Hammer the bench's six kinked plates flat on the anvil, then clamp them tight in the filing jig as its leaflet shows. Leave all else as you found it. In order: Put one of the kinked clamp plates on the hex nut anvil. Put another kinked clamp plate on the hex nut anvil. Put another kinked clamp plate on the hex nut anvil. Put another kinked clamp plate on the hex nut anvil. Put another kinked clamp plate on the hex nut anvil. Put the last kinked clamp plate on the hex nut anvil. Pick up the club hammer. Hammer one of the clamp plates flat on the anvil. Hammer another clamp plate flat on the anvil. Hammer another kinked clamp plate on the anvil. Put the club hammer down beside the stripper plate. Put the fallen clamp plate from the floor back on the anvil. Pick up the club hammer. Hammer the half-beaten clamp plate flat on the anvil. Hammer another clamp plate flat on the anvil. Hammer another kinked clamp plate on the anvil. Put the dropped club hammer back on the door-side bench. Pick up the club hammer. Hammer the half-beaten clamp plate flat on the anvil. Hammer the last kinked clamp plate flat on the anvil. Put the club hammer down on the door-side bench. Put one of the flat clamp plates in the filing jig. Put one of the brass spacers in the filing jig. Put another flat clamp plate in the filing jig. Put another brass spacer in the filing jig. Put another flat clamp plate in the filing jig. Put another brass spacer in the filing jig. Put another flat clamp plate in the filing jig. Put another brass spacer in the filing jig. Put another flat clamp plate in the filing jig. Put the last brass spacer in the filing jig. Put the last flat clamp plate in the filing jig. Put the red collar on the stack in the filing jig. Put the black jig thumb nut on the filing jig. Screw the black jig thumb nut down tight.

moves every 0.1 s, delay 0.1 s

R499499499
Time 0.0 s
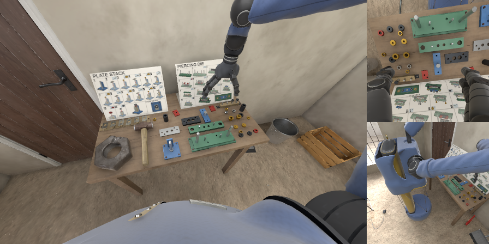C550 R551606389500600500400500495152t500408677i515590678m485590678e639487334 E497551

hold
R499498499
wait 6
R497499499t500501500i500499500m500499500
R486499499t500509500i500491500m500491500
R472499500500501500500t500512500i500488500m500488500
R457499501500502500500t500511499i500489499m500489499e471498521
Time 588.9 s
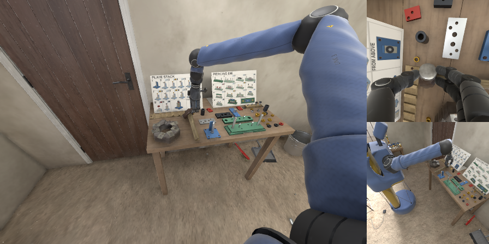C538 R517618444508598520522518404036t500469676i515527677m485528678e598499368 E486538

R488490496506504482500
R488493496505504482500
R488495496505503482500e431486506
R489498496504503484500e431485502
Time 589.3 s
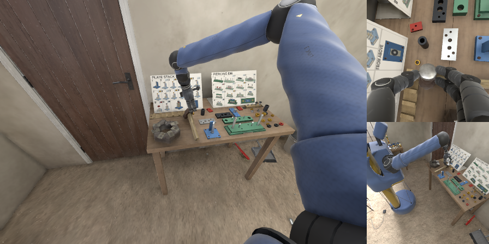C538 R514616443533591525522519404036t500469676i515526677m485528678e573493371 E486538

R491499497503502487500e443491501
R494500498502502491500e461500502
R498501499502501495500e480504503
Rt500526491i500481494m500479493
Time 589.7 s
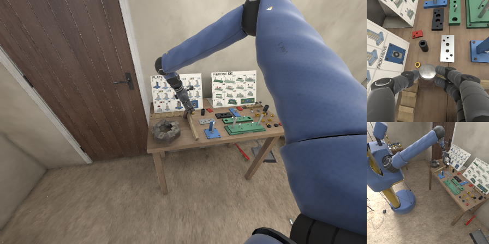C538 R513616444543587526522518404035t500469676i515526677m485529678e557490372 E486538

hold
hold
hold
Rt500520493i500485495m500483494
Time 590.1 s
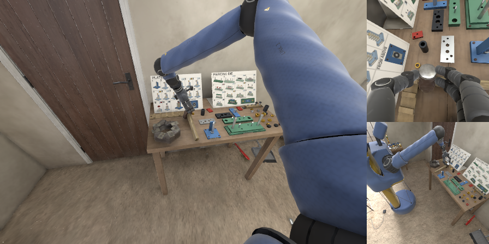C538 R512616444543586526522518404035t500469676i515526677m485529678e557490372 E486538

Rt500515496i500489497m500487496
R497500498t500512497i500492498m500489497e493501500
R493500498t500510498i500493499m500491498e488497498
R488500497t500509498i500494499m500492498e481494497
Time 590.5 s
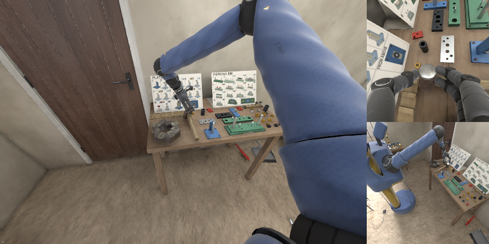C538 R511616443543586526522518404037t500468676i515526677m485529678e554488371 E486538

R485501496t500508498i500495499m500492498e481497498
R483502496t500507498i500496499m500493498e484502500
R485503496t500506499e488506503
R488503497m500494499e491506503
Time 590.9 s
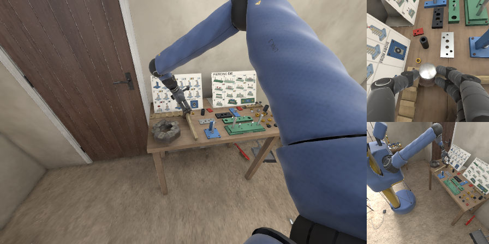C538 R506616442544586527522518404037t500468676i515528678m485528677e548486370 E486538

R492503498t500505499m500496499e494506503
R496503498e497506503
Rm500498500e499505503
hold
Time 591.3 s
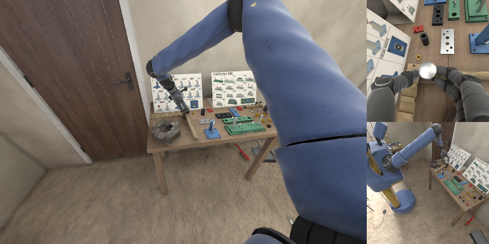C538 R504616442543586527522519404037t500468677i515529678m485527677e546487370 E486538

hold
R499496499500500500500
hold
Ri500493498
R499498498
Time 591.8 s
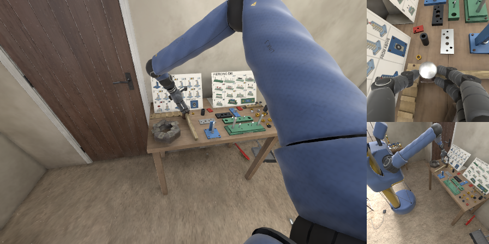C538 R504616441543586526522518404037t500468677i515529678m485527677e546487370 E486538

hold
R499496499
hold
hold
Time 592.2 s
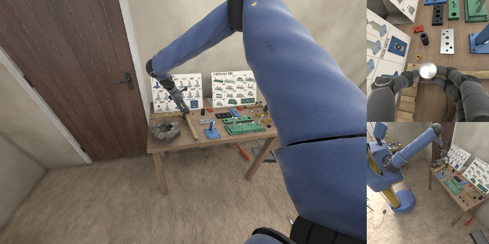C538 R503615441543586526522518404037t500468677i515529678m485527677e546486369 E486538

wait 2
R500500499t500503500i500495499m500499500
Rt500501500i500499500m500499500
Rt500499500i500501500m500501500
Rt500497500i500503500m500503500
Rt500496500i500504500m500505500
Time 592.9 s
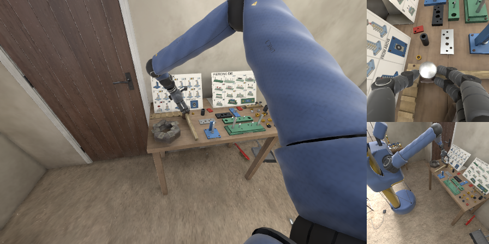C538 R504616442543586527522519404039t500467677i515530679m485527677e546487370 E486538

Rt500494500i500507500m500508500
Rt500488500i500513500m500515501
R499498498t500490500
hold
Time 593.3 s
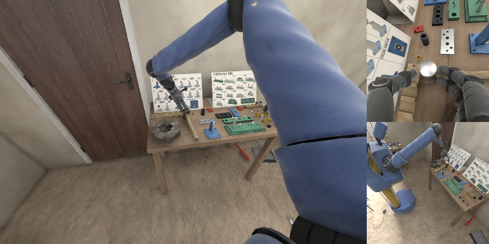C538 R504616441543586527522519404063t500456677i515542679m485541678e546487370 E486538

hold
hold
hold
Rm500501500
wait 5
R500494499
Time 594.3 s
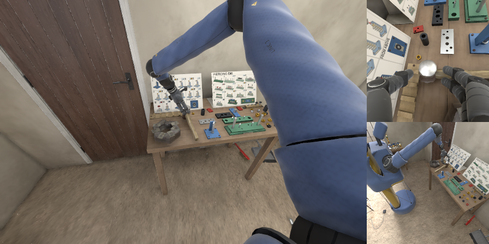C538 R503616441543586527522518404068t500454677i515544678m485544678e546487370 E486538

R500481499
R499469500500499500500
R496463501501497499500
R493468503502492497500
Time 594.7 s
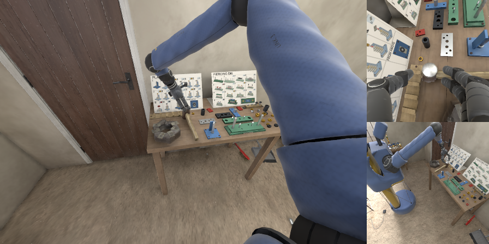C538 R503604442543586529525519405068t500454677i515544678m485544678e547481367 E486538

R490481504504483494500e491485490
R490492505506477492500
R490497504507475492500
R491499503508475493500
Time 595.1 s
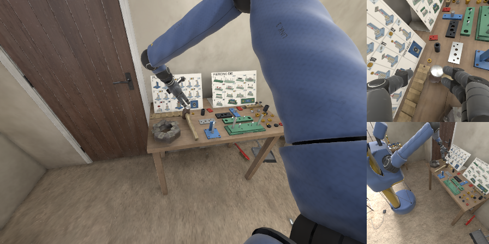C538 R499601445540579546552521417068t500454677i515545678m485544678e546475362 E486538

R492499503508476494500
R493499503509477496500e523503503
R493499502509477497500e533510508
R494500502509478497500e543518512
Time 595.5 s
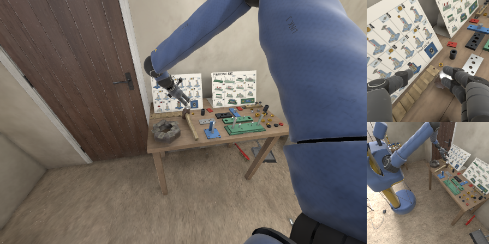C538 R496600447527570566578525442068t500454677i515545678m485544678e554474362 E486538

R495500503509478498500e551527515
R495500503509479499500e560536517
R495499503508480500500e566542516
R495500503508480500500e571548513
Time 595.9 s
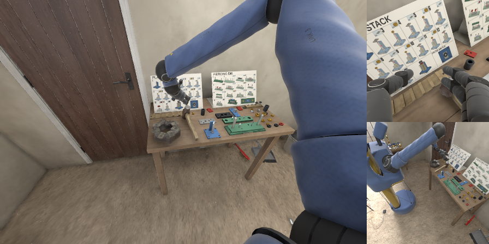C538 R492601449504560580593528474068t500454677i515545678m485544678e575486368 E486538

R496500504509479501500e571545506
R496500504509480502500e567535497
R496499503509480503500
R495499503508480503500
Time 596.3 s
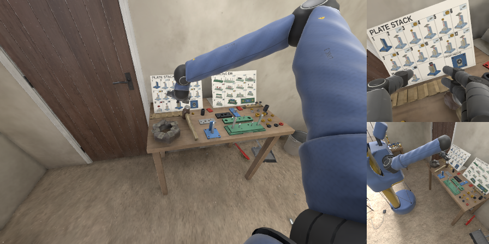C538 R490601451484552584595530500068t500454677i515545678m485544678e600499368 E486538

R496499504508480503500e567540487
R495499504507480504500e567553487
R496500504507480505500e564561486
R496498505507481506500e552555486
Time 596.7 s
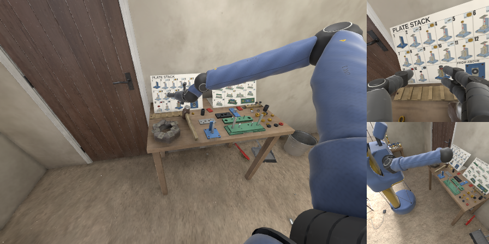C538 R487601453460543581591532527068t500454677i515545678m485544678e623516363 E486538

R495498506507481506500
R493498506506481506500
R492498506506482506500
R493498505505485506500
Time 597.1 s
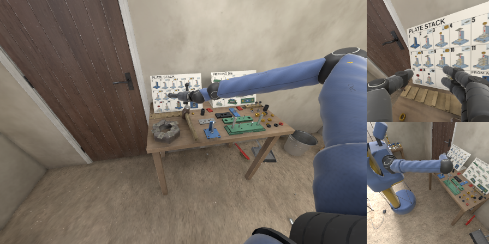C538 R484600456439534572579535551068t500454677i515545678m485544678e634528360 E486538

R497499503
hold
hold
hold
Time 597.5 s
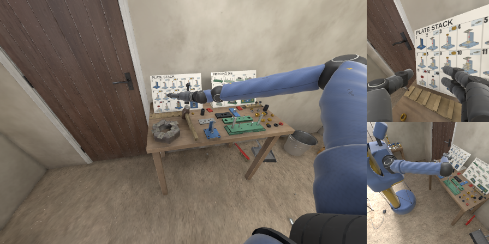C538 R483600456433530568574536557068t500454677i515545678m485544678e635531359 E486538

hold
hold
R499499499
hold
hold
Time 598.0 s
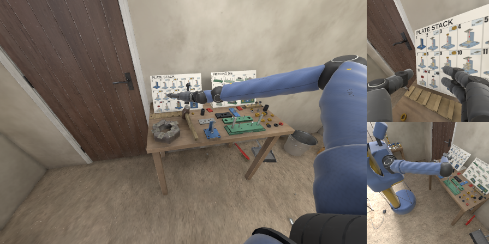C538 R483601456433530568574536557068t500454677i515545678m485544678e635531359 E486538

hold
B499501499
B497507494
B493517487
B489527479
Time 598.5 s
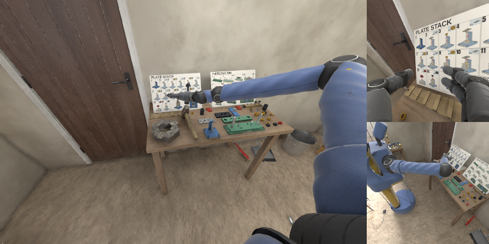C538 R483601456433530568574536557068t500454677i515545678m485544678e634531358 E486538

B485536471
B482545464
B479552459
B477558455
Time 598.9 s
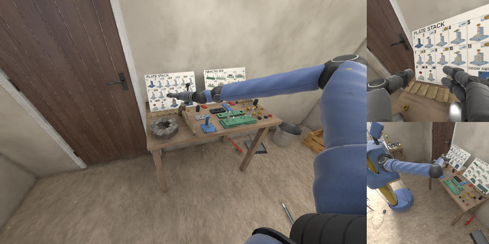C538 R483600456433530568574536557068t500454677i515545678m485544678e635531359 E486538

B475562451
B474565448
B474566448
B474564449
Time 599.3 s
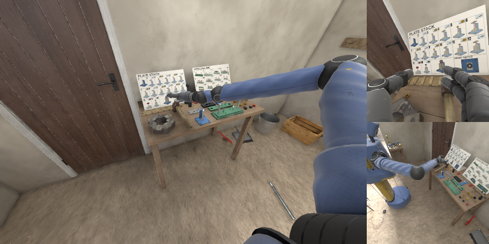C538 R483600456433530568574536557068t500454677i515545678m485544678e635531359 E486538

B475561452
B477557455
B480550460
B483543466
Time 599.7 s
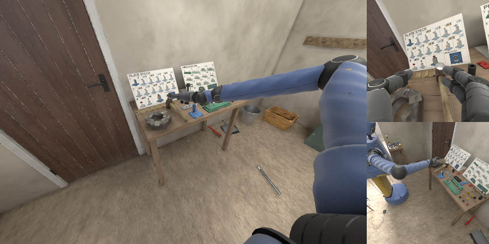C538 R483600457433530568574536557068t500454677i515545678m485544678e636532360 E486538

B486534473
B490524481
B494514489
hold
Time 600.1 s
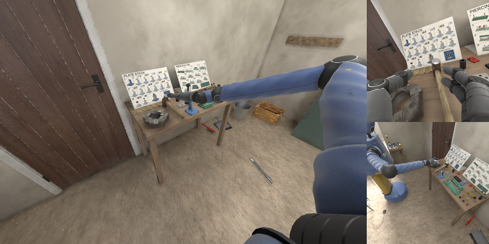C538 R484601457433530568574536557068t500454677i515545678m485544678e636532360 E486538

hold
hold
hold
hold
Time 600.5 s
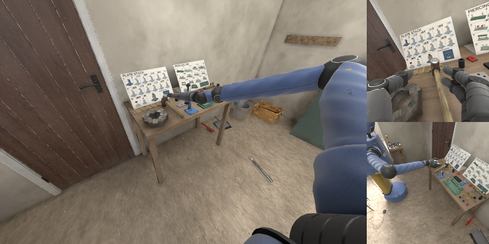C538 R483601456433530568574536557068t500454677i515545678m485544678e635531359 E486538

hold
hold
hold
R497509509t500508500i500492500m500492500
R493521520t500503499i500498499m500498499
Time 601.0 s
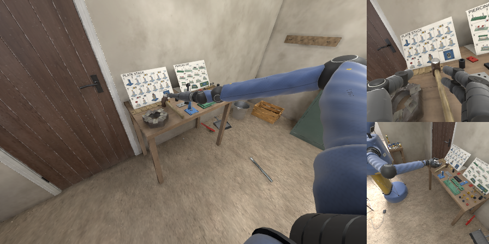C538 R483602458433530568574536557066t500455677i515544679m485543678e634532360 E486538

R491532529t500512498i500491499m500491499
R491535531t500505500i500495500m500495500e475519519
R493533525
R494528517t500501500i500498500
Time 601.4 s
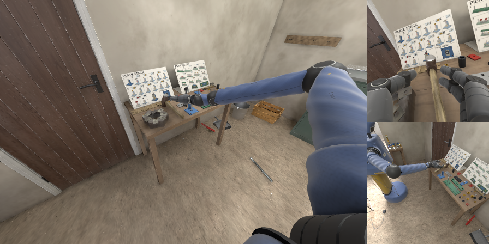C538 R479616470433530567574536557050t500463676i515536678m485536678e625539367 E486538

R498524509t500513497i500490498m500490498
R499518503t500502500i500498500m500498500
R500509500t500507499i500494499m500494499
R499503499t500494502i500503501m500503501
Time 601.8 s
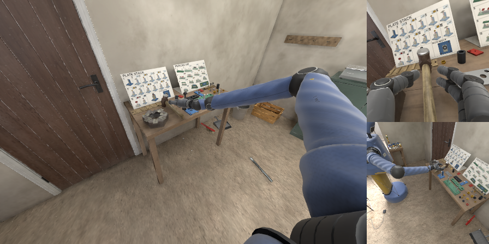C538 R479624473433530568574536557039t500469675i515531677m485531677e622544369 E486538

Rt500496501
hold
R500498499500500499500
hold
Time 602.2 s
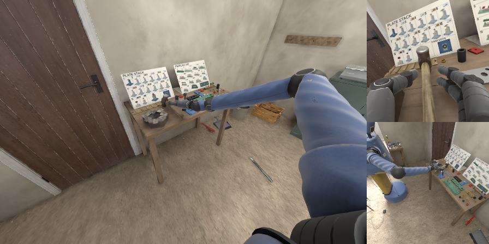C538 R479625473433530568574536557045t500466676i515533678m485533678e622544369 E486538

hold
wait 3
R500498498
hold
hold
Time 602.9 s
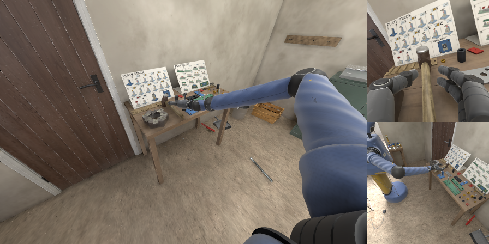C538 R479625473433531568574536557045t500466676i515533678m485533678e622544369 E486538

hold
R499506495t500501500i500499500m500499500
R498513491
R498518489
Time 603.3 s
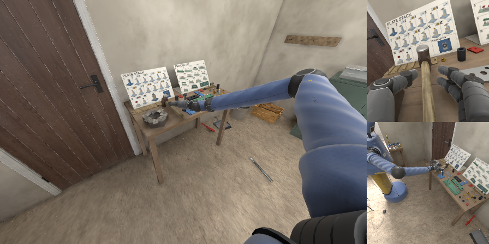C538 R479627471433531568574536557044t500466676i515533678m485533678e622546369 E486538

R497516489501499500500e498510502
R497514490e497511502
R498508493e499509501
R499504495e498506501
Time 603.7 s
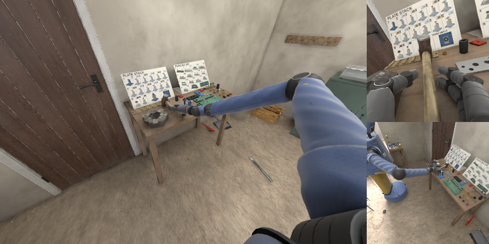C538 R478634467433530567574535558043t500466676i515533678m485532678e621549370 E486538

hold
hold
hold
Rt500504500i500496500m500496500
Ri500495500m500495500
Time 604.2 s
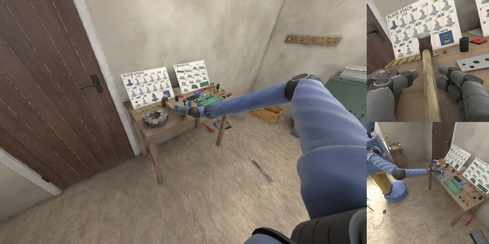C538 R478635467433530567574535558043t500467676i515532678m485532678e621549370 E486538

Rt500505500i500495500m500495500
Rt500504500i500495500m500495500
Rt500504500i500495500m500495500
Rt500504500i500495500m500495500
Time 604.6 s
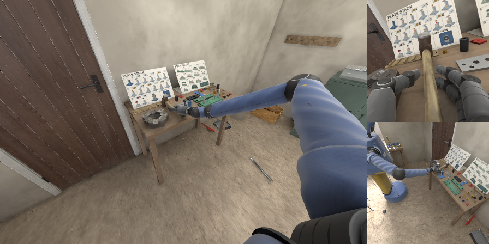C538 R478635467433530567574535558030t500473676i515526678m485525678e621549370 E486538

Rt500504500i500495500m500495500
Rt500504500i500495500m500495500
Rt500504500i500495500m500495500
Rt500504500i500500499m500495500
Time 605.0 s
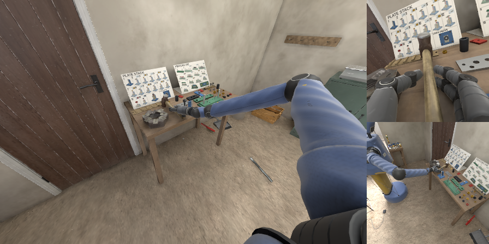C538 R478635467433530567574535558020t500478676i515521678m485520678e621549370 E486538

R499498499t500504500i500501500m500499500
Rt500502499i500497499m500499499
Rt500504498i500494499m500496498
Rm500495498
hold
Rt500505499
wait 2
Rt500505498
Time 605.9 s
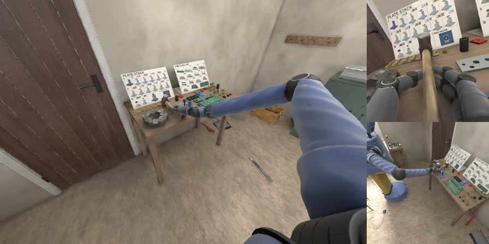C538 R478635467433530567574535558016t500480676i515519678m485518678e621549370 E486538

Rm500495499
hold
Ri500495498
hold
Rt500508497i500493498m500494498
Rt500516494i500487496m500488495
Rt500523489i500481493m500482492
Rt500523489i500480492m500481492
Rt500524488i500479491m500481492
hold
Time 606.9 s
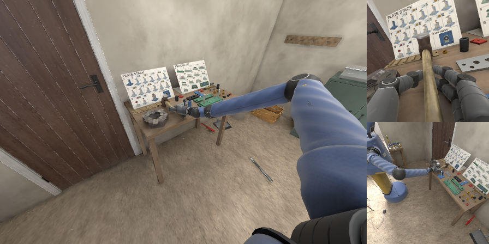C538 R478635467433530567574535558013t500481675i515519678m485516677e621549370 E486538

R500498499500500500500
R500495499t500523489
R500481498
R500464498500499500500
R500447498500499501500e511475492
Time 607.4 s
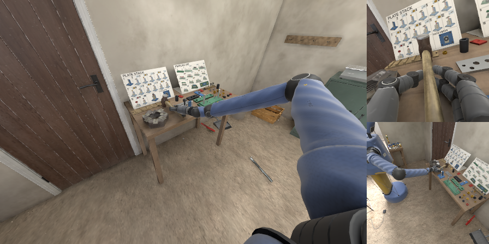C538 R478630466433532567574535558012t500482675i515520678m485515677e623546368 E486538

R497430497e512468490
R492427485502498503500e512472489
R487436472502498504500e512479489
R481452459503498505500e509489492
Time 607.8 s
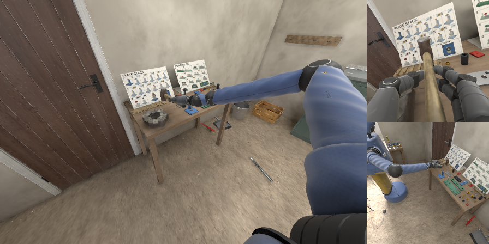C538 R477606461432533565573537558012t500483675i515521678m485516677e628532364 E486538

R476467449503498505500e506495495
R474477443503497504500e502501498
R473480442503497504500e500503500
R473482442e498503502
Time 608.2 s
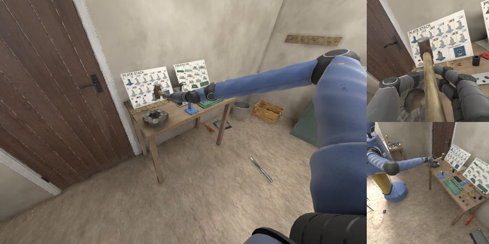C538 R467597439430533563571538559012t500483675i515521678m485516677e629527362 E486538

R474482442503498505500e496503503
R476482446e494504504
R478484451502498504500e494504504
R482487462e495506504
